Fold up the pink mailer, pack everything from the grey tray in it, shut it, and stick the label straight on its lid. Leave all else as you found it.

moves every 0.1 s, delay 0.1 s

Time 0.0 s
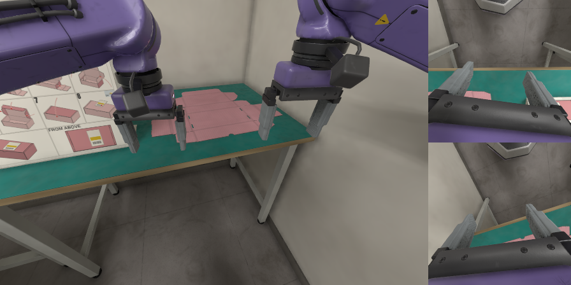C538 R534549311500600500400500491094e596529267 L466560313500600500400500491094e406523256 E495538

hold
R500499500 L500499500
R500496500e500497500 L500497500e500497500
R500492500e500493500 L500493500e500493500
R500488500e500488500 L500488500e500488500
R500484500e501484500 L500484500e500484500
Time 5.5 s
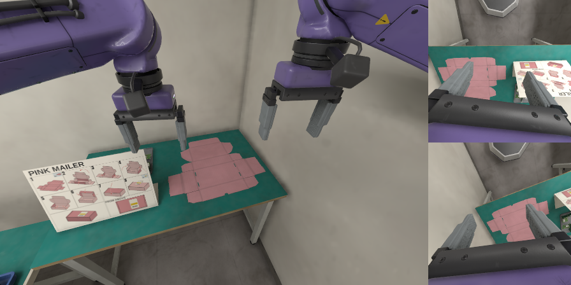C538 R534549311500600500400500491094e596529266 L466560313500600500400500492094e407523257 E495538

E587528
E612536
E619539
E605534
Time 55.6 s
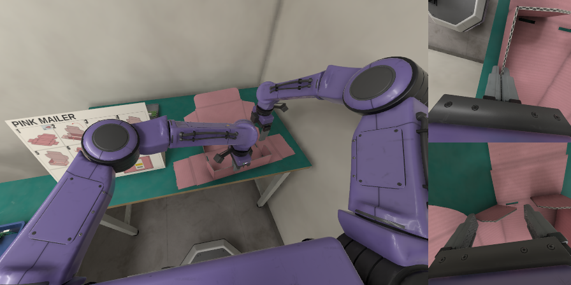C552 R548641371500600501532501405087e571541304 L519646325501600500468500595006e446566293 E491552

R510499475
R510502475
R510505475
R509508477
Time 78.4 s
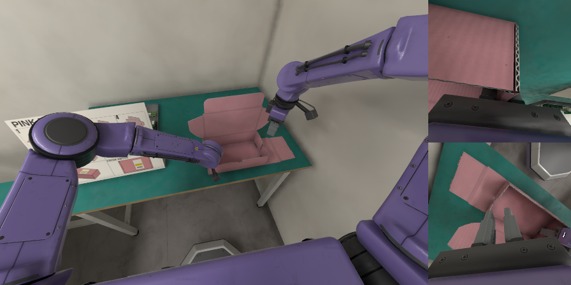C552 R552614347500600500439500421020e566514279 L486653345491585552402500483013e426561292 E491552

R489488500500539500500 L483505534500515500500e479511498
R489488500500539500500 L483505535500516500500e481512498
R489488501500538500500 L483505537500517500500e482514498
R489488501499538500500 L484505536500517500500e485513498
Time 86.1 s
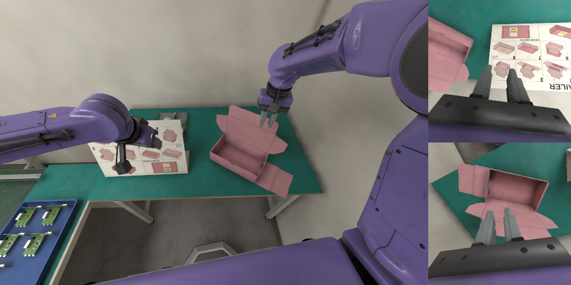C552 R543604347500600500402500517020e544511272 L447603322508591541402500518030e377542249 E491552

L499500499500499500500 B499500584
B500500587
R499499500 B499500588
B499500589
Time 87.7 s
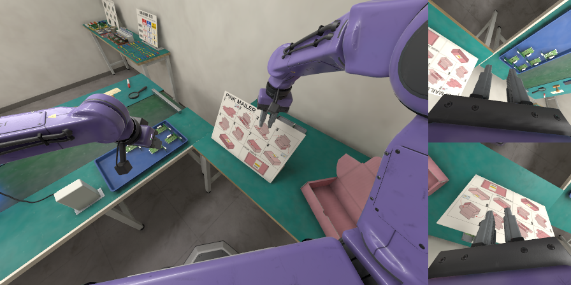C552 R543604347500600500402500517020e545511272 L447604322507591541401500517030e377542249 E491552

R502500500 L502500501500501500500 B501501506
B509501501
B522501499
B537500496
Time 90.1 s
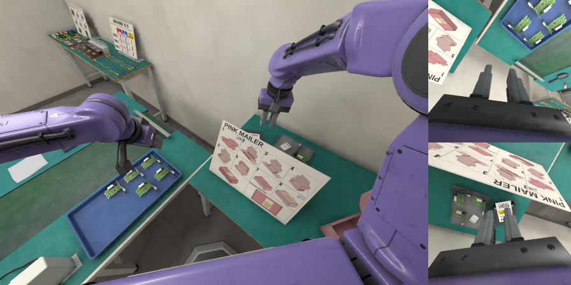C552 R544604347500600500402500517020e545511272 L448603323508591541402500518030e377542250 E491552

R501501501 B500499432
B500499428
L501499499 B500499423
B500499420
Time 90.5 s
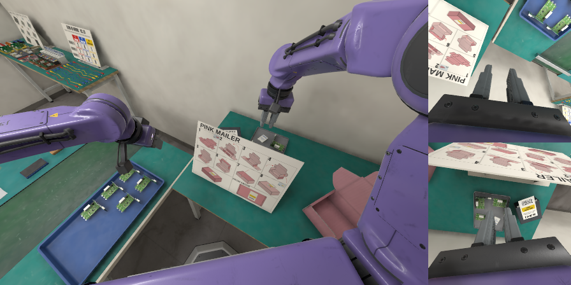C552 R544604346500600500402500518020e545511272 L448604323508591541402500518030e377542249 E491552

B500499416
B500499413
B500499410
R501500499 L501500500 B500499409
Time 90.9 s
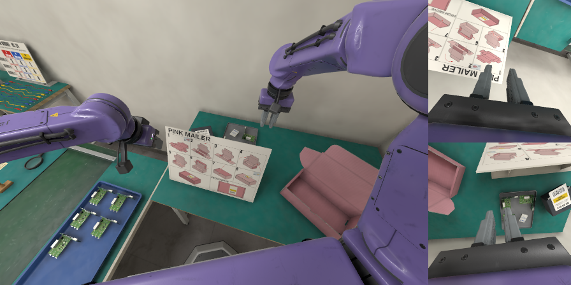C552 R544604346500600500402500518020e545511272 L448603323508591541402500518030e377542250 E491552

B499498407
B499498406
B499498405
B500498406
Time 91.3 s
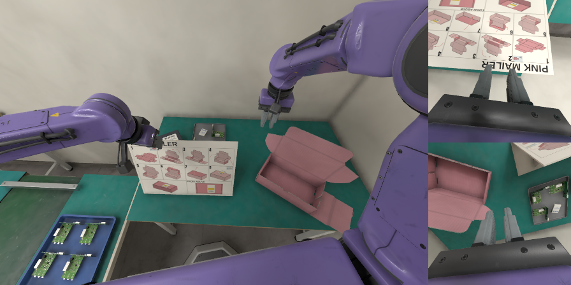C552 R544604346500600500402500518020e545511272 L448603323508591541402500518030e377542250 E491552

B500498407
B500498409
B499498411
B499498413
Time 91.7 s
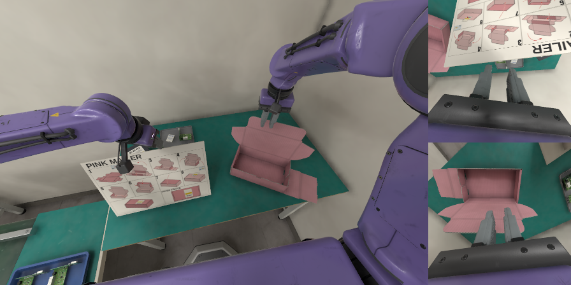C552 R544604346500600500402500518020e545511272 L448603323508591541402500518030e377542250 E491552

R500499499 B499498416
B499498419
B499498423
B499498427
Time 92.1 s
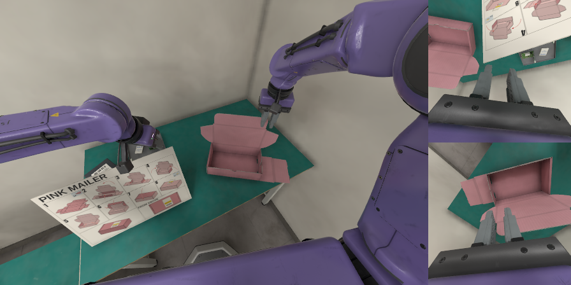C552 R544604346500600500402500518020e545511272 L448603323508591541402500518030e377542250 E491552

B499498432
B499498438
R499500499 L499499499 B499498443
B499498449
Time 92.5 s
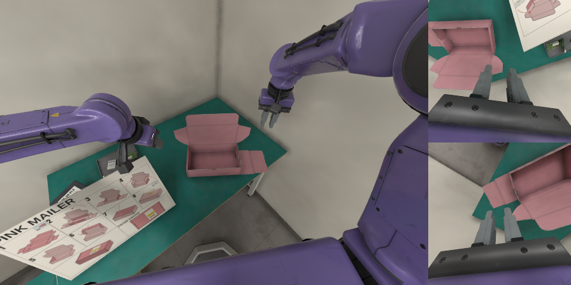C552 R544604346500600500402500518020e545511272 L448603323508591541402500518030e377542250 E491552

R499500500 L499500499 B500498455
B500498461
R499500501 B500498468
L499500500 B499498476
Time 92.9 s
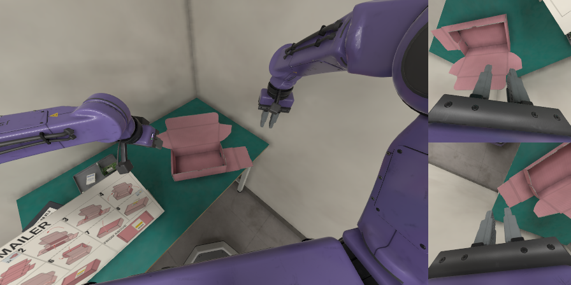C552 R544604346500600500402500518020e545511272 L448603323508591541402500518030e377542250 E491552

B500498482
R498499499500499500500 L498499499 B500498489
hold
L499500500
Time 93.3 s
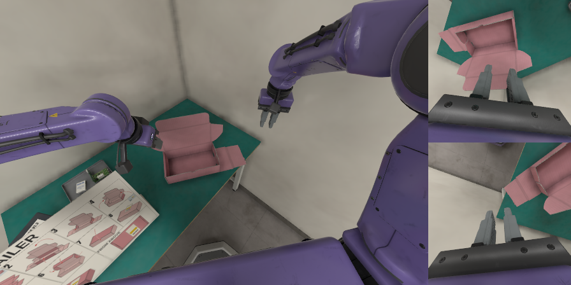C552 R544604347500600500402500518020e544511272 L448603323508591541402500518030e377542250 E491552

hold
hold
hold
hold
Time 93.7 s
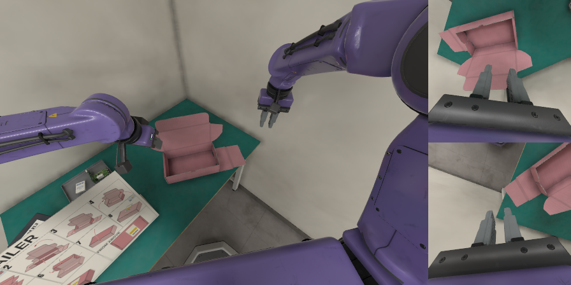C552 R544604347500600500402500517020e545511272 L447603323508591541402500518030e377542250 E491552

B500500500
R498504499499498500500
R493511498497495499500e503504509
R487521496494491498500e506508517
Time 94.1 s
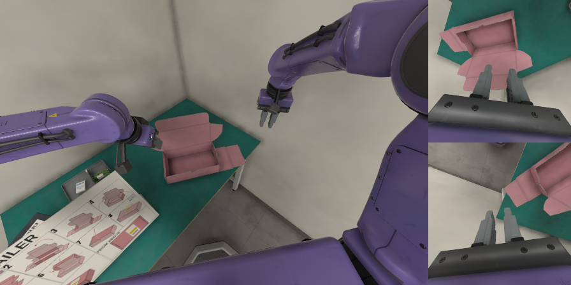C552 R543605346500600499401500516020e545511272 L447603323508591541402500518030e377542249 E491552

R481532494490487497500e509513526
R475541493488482497500e511519534
R468548491487478498500e514525541
R463551490487475500500e518532545
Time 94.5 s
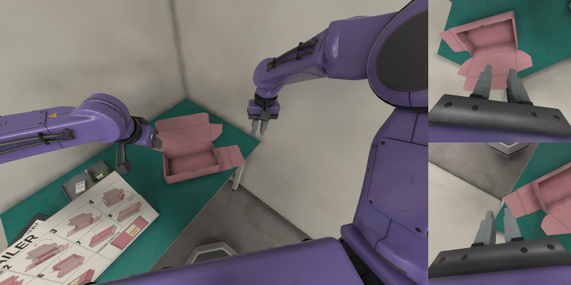C552 R537616344504599488400504500020e547515280 L447603323508591541402500518030e377542249 E491552

R459553490489473502500e521540547
R458553493491473504500e525548547
R458551498494475506500e527555545
R460547505498479508500e530561542
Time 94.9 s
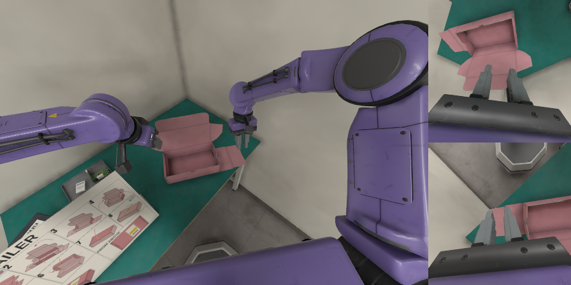C552 R523633341508597477405501469020e553527295 L447603323508591542402500518030e377542249 E491552

R466543513501484510500e533565535
R475539522505490511500e535568528
R488537531507496511500e536569520
R503535538509501509500e538567511
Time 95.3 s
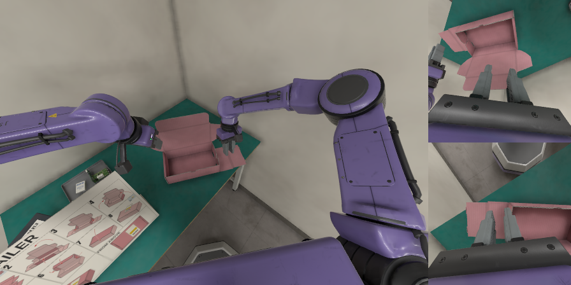C552 R512648346503598479413492452020e563549308 L447603323508591541402500518030e377542249 E491552

R518535542510506506500e536563504
R533534542511510503500e535558499
R544533540510513500500e533551493 Le500500500
R551530535509514498500e530544490
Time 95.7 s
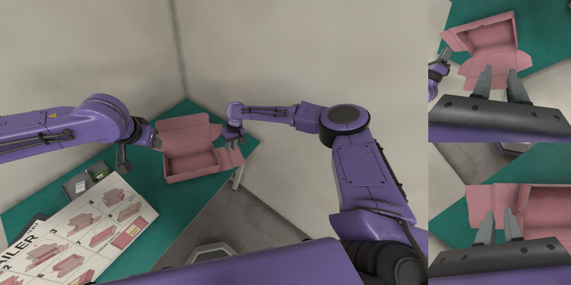C552 R518660359495599489410491456020e574571311 L447603323508591541402500518030e377542249 E491552

R553527529508513496500e525536489
R549523521506511496500e521528489
R540518515505509496500e516520491
R527512509503506497500e511513492
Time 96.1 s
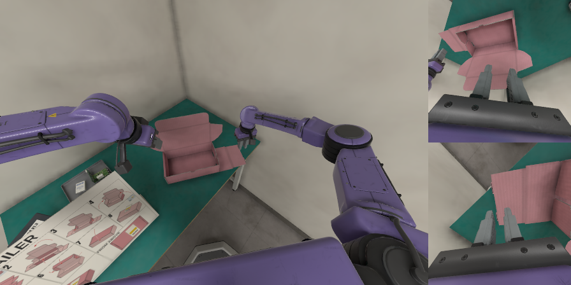C552 R535669369498600497405497470020e583584308 L447603323508591541402500518030e377542249 E491552

R514506504
R506501501501501499500
hold
hold
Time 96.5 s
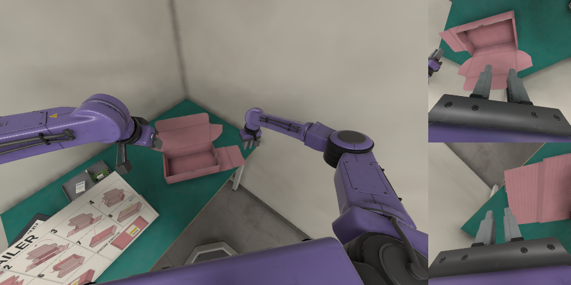C552 R541671371500600500404500473020e586588306 L447604323508591541402500518030e377542249 E491552

hold
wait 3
R499499499
hold
hold
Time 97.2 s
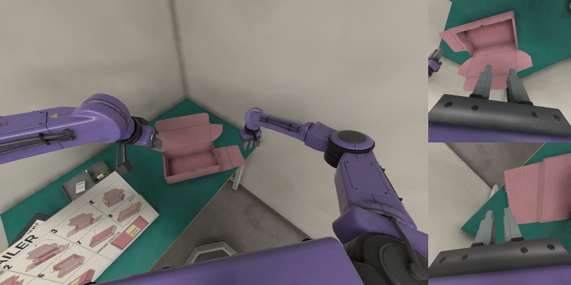C552 R540671371500600500404500473020e586588306 L447604323508591541402500518030e377542250 E491552

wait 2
L500504503500498500500
L501512507500495500500
L502524514501490500500e514493516
L503535520502486500500e522488523
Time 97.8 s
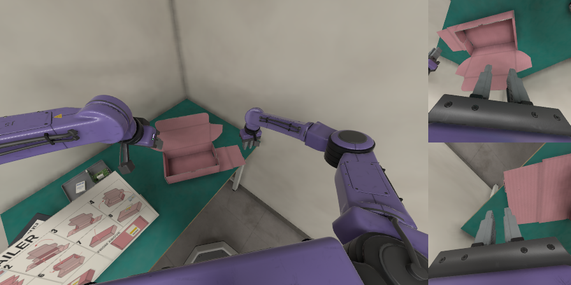C552 R540671371500600500404500473020e586588307 L448606324506591542401500515030e378542251 E491552

L502546526503483500500e531485530
L500555528504481500500e538485536
L497563529506481499500e546487539
L493566527507482499500e552489539
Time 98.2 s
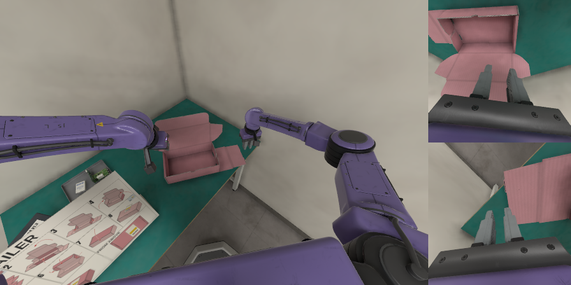C552 R540671371500600500404500473020e586588306 L448621332498589545400500495030e387538260 E491552

L488567524508485499500e558492538
L485562521507489500500e561495535
L482557516506492500500e562499531
L481549513504495500500e561503526
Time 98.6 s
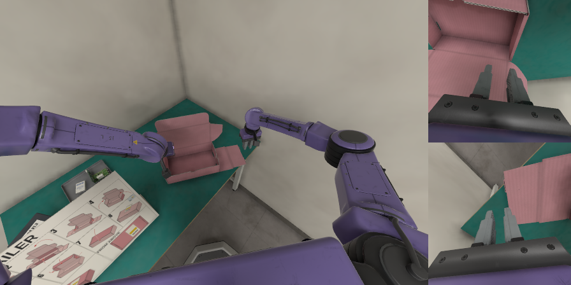C552 R540671370500600500404500473020e586588306 L444644341490586550403502478030e405535273 E491552

L480541509502497500500e557505520
L481532507500499501500e550506515
L483523504e542506511
L487515503499499502500e532505507
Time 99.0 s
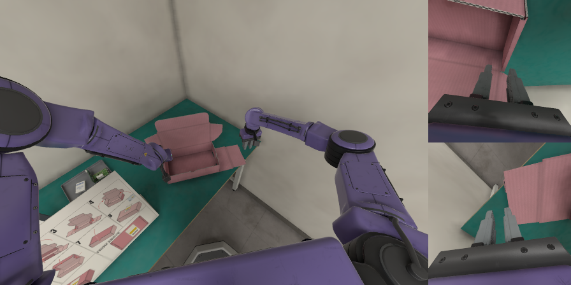C552 R540671370500600500404500473020e586588306 L438657344487585552403502474030e425536281 E491552

L491509501e521504504
Le511503502
hold
hold
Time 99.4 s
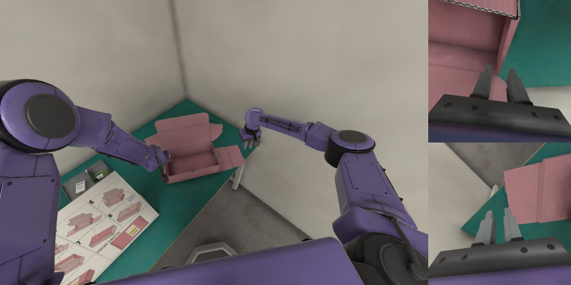C552 R540671370500600500404500473020e586588306 L435661345486585551404500473030e433538283 E491552

L500500500
hold
L500502500500501500496
L500516500e486515508
L499534501e478531515
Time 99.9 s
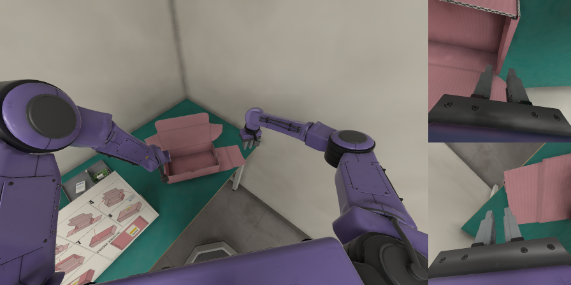C552 R540671370500600500404500473020e586588306 L435661345486585551404500474026e433538283 E491552

L499549501
L498553502e477549518
L499545501e478544513
L500533500e482534508
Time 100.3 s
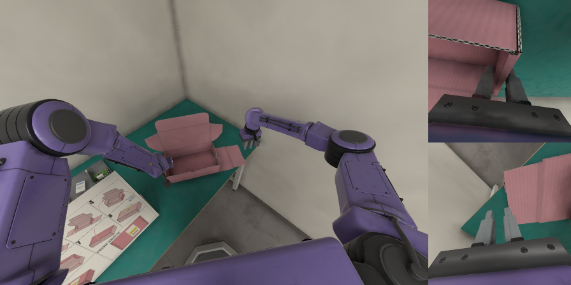C552 R540671370500600500404500473020e587588306 L435676345486585551403500474026e427550288 E491552

L500519499
hold
hold
hold
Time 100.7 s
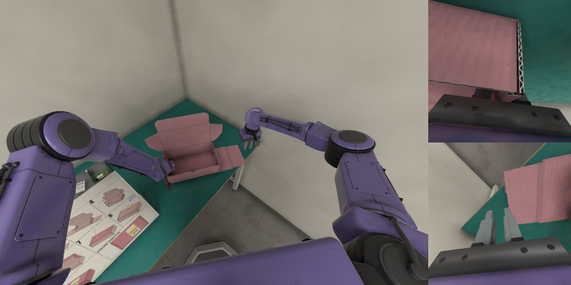C552 R540671371500600500404500473020e586588307 L434682346486585551403500474026e422558291 E491552

hold
R498513500500500500480 L500504499501500500474
R497526500 L500505499
R496538499
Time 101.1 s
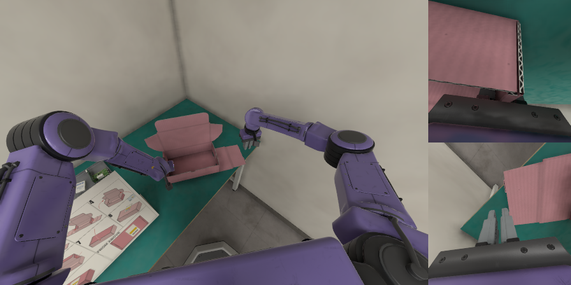C552 R540673371500600500404500473000e586588307 L434682346487585550403500474014e422558291 E491552

R496539500 L500506500
R497531500
R497520500
R496509500
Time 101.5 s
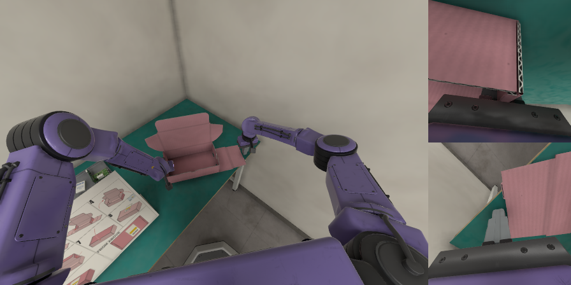C552 R539685371500600500404500473000e581594308 L434682346487585550403500474013e422558291 E491552

R494503500
R493501499
R494501499
R496498500e501502499
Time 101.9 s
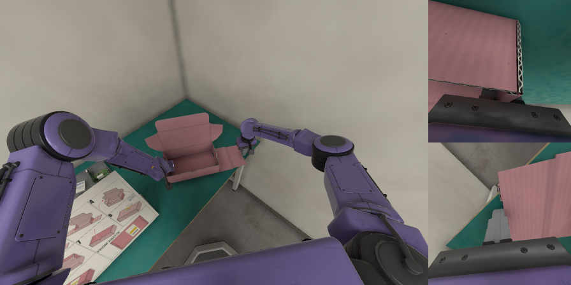C552 R537686370500600500404500473000e579594308 L434682346487585550403500474013e422558291 E491552

R496494500
R495486499
R493478499
R489473498
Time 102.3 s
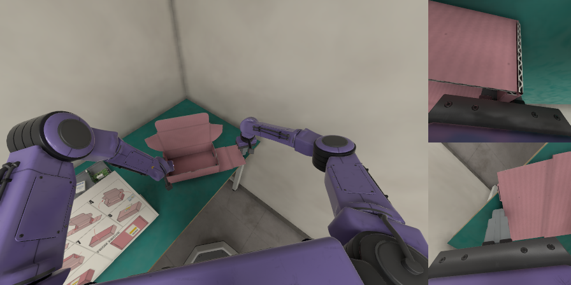C552 R537683370501600500404501474000e580594308 L434682346487585550403500474013e422558291 E491552

R485473497499500502500
R478476495498500506500
R472481493496500512500e506498498
R470488493495500519500e508506496
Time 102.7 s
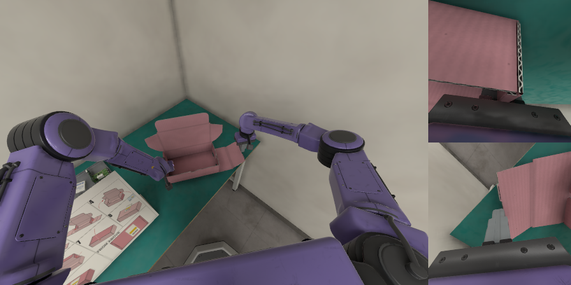C552 R533675369498600500403498474000e582589308 L434682346486585550403500474013e422558291 E491552

R470497493493500523500e508514493
R475507494493500525500 L500506500
R482509496493500525500
R488514497493500525500
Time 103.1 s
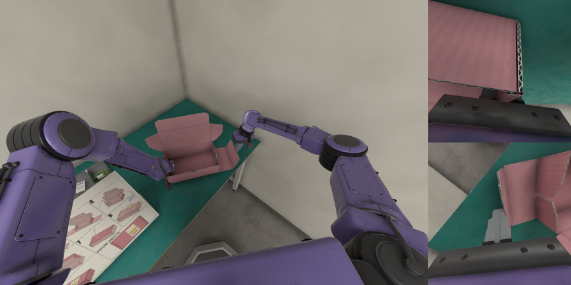C552 R525673367473596493407472475000e585592306 L434682346487585550403500474013e422558291 E491552

R493517498494500524500
R495521499495500520500
R497521500496500515500
R498517500498500509500
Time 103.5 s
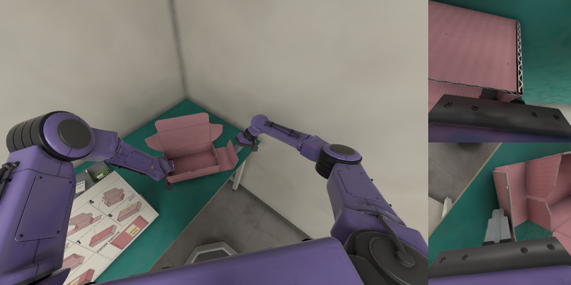C552 R522678366450585487418448478000e585600304 L434682346487586550403500474013e422558291 E491552

R498513500
R497505500
R495498500
R494489499
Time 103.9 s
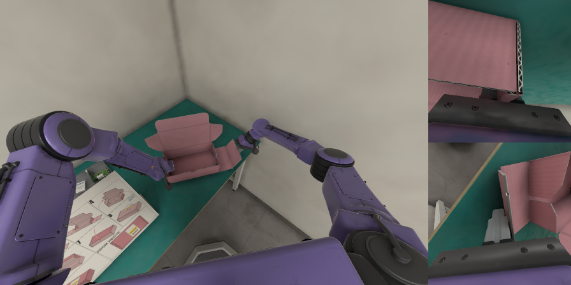C552 R522682366445582486421443478000e583604303 L434682346487586550403500474013e422558291 E491552

R492484499
R489481498e507494499
R487481498502501501500
R485482497504503502500
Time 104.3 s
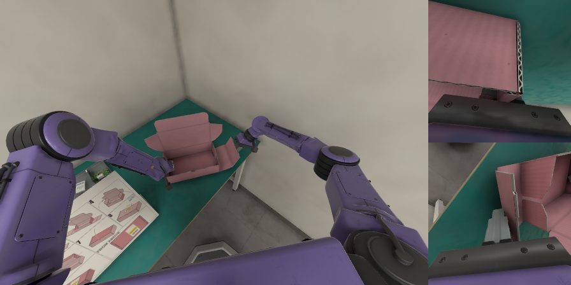C552 R520677365445582486421443478000e584601304 L434682346487586550403500474013e422558291 E491552

R485484498505504502500
R488489498
hold
R496499500
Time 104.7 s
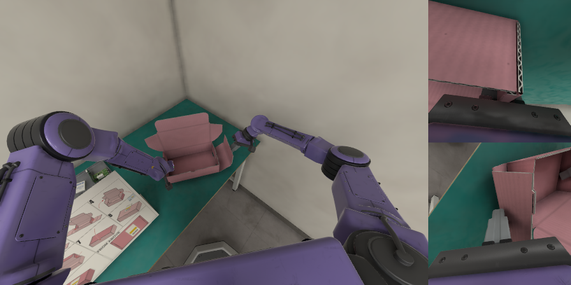C552 R516672365443582492421443478000e589599302 L434682346487586550403500474013e422558291 E491552

hold
hold
R492498499506504502540
R486495497511508503540
